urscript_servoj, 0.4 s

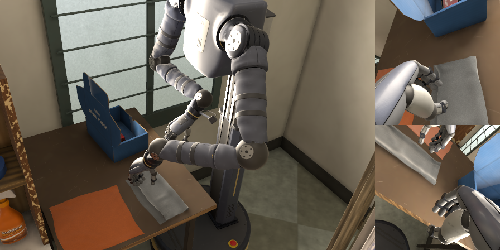R joints 13 16 -103 108 -28 -95 94, 178 27 59, 2 -3 -100, 99 11 1, 26, tips 15 26 125, 21 67 126, 4 67 125, -12 68 122, -27 70 109. L joints 21 48 -63 104 48 -46 -4, 366 165 58, -17 9 -98, -58 80 18, 30, tips 15 -24 124, 21 -69 125, 4 -70 125, -13 -70 122, -28 -72 109. Torso joints 889. Base. Camera 711 1093 1086, -37 -70 -61, -90 42 7
servoj([0.2239, 0.2777, -1.7987, 1.8899, -0.4960, -1.6642, 1.6368]) # right
rq_move(186) # right
set_thumb([0.015, 0.026, 0.125]) # right
set_index([0.021, 0.067, 0.126]) # right
set_middle([0.004, 0.067, 0.125]) # right
set_ring([-0.012, 0.068, 0.122]) # right
set_little([-0.027, 0.070, 0.109]) # right
servoj([0.3603, 0.8430, -1.0980, 1.8081, 0.8420, -0.7991, -0.0654]) # left
rq_move(175) # left
set_thumb([0.015, -0.024, 0.124]) # left
set_index([0.021, -0.069, 0.125]) # left
set_middle([0.004, -0.070, 0.125]) # left
set_ring([-0.013, -0.070, 0.122]) # left
set_little([-0.028, -0.072, 0.109]) # left
set_torso([0.889])
set_base([0.000, 0.000, 0.0000])

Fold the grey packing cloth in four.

servoj([0.2244, 0.2749, -1.7967, 1.8880, -0.4924, -1.6638, 1.6340]) # right
rq_move(187) # right
set_thumb([0.015, 0.025, 0.124]) # right
set_middle([0.004, 0.068, 0.125]) # right
set_little([-0.028, 0.070, 0.109]) # right
servoj([0.4023, 0.7778, -1.1933, 1.7911, 0.8867, -0.7115, -0.3395]) # left
rq_move(176) # left
set_thumb([0.015, -0.025, 0.124]) # left
set_index([0.021, -0.070, 0.125]) # left
set_little([-0.028, -0.072, 0.110]) # left
set_base([0.000, 0.000, 0.0004])
